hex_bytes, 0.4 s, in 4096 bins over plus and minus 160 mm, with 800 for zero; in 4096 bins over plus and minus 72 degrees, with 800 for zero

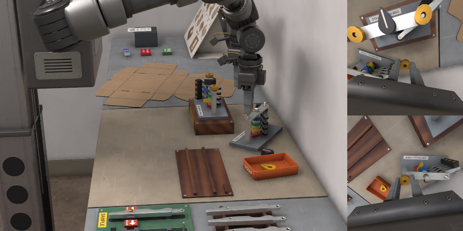R 207 604 1569, 0 100 0, 30 0 96, 25. L 202 594 1782, 0 100 0, 40 0 92, 25. Base. Camera 730, -1 37 93, 100 2 0

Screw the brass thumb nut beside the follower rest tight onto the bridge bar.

8008028677FE7FF764D99800800800800800800DBE800800800
